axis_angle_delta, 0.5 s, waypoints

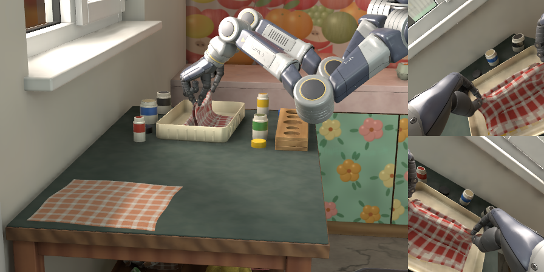R 609 -94 877, 1 13 -99, 100 -8 0, 0, tips 12 42 123, 19 52 124, 6 45 63, -10 43 56, -22 41 51. L 626 101 877, -1 -13 -99, -100 9 0, 0, tips 17 -40 123, 20 -52 124, 6 -45 63, -10 -43 56, -22 -42 51. Base. Camera 374 1922 1278, 12 -96 -26, -99 -13 0

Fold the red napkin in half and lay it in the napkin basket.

right position: 2.5 -0.2 -1.7; rotation: 0.03 -0.99 -0.16 0.2; thumb: 0.5 1.6 -0.6; index: 0.1 -1.6 -0.8; middle: 0.0 0.0 0.0; ring: 0.0 0.0 0.0; little: 0.1 -0.1 0.1
left position: 2.4 -0.2 -1.7; rotation: -0.08 -0.90 0.44 0.2; thumb: 0.0 -1.6 -0.6; index: -0.1 1.6 -0.8; middle: 0.0 0.0 0.0; ring: 0.0 0.0 0.0; little: 0.0 0.0 0.0
